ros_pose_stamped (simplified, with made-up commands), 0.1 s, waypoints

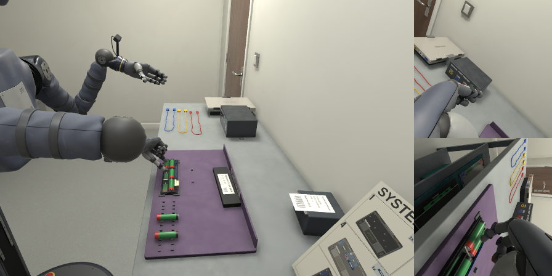R 496 95 58, 68 -21 -70, 16 98 -13, 50, tips 15 2 124, 21 92 126, 6 44 74, -10 40 66, -21 39 59. L 483 340 327, 60 -69 -41, -73 -68 8, 96, tips 15 12 123, 21 -106 124, 4 -106 125, -13 -107 122, -28 -104 102. Camera 459 -713 566, 22 87 -44, 97 -22 4
right_pose: {position: {x: 0.4961, y: 0.0952, z: 0.0580}, orientation: {x: 0.048, y: 0.921, z: -0.092, w: 0.376}}
right_gripper: {position: 0.0505}
right_thumb: {thumb_x: 0.0154, thumb_y: 0.0023, thumb_z: 0.1244}
right_index: {index_x: 0.0214, index_y: 0.0917, index_z: 0.1260}
right_middle: {middle_x: 0.0064, middle_y: 0.0438, middle_z: 0.0739}
right_ring: {ring_x: -0.0096, ring_y: 0.0403, ring_z: 0.0660}
right_little: {little_x: -0.0212, little_y: 0.0394, little_z: 0.0593}
left_pose: {position: {x: 0.4830, y: 0.3405, z: 0.3267}, orientation: {x: 0.778, y: -0.314, z: 0.486, w: 0.245}}
left_gripper: {position: 0.0960}
left_thumb: {thumb_x: 0.0150, thumb_y: 0.0120, thumb_z: 0.1231}
left_index: {index_x: 0.0211, index_y: -0.1057, index_z: 0.1242}
left_middle: {middle_x: 0.0040, middle_y: -0.1062, middle_z: 0.1253}
left_ring: {ring_x: -0.0126, ring_y: -0.1069, ring_z: 0.1215}
left_little: {little_x: -0.0281, little_y: -0.1044, little_z: 0.1022}

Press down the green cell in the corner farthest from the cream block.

right_pose: {position: {x: 0.4947, y: 0.0818, z: 0.0645}, orientation: {x: 0.089, y: 0.918, z: -0.106, w: 0.371}}
right_gripper: {position: 0.0502}
right_thumb: {thumb_x: 0.0154, thumb_y: 0.0020, thumb_z: 0.1244}
right_index: {index_x: 0.0215, index_y: 0.0914, index_z: 0.1260}
right_middle: {middle_x: 0.0057, middle_y: 0.0439, middle_z: 0.0738}
right_ring: {ring_x: -0.0096, ring_y: 0.0403, ring_z: 0.0661}
right_little: {little_x: -0.0210, little_y: 0.0395, little_z: 0.0593}
left_pose: {position: {x: 0.4820, y: 0.3404, z: 0.3270}, orientation: {x: 0.778, y: -0.315, z: 0.486, w: 0.245}}
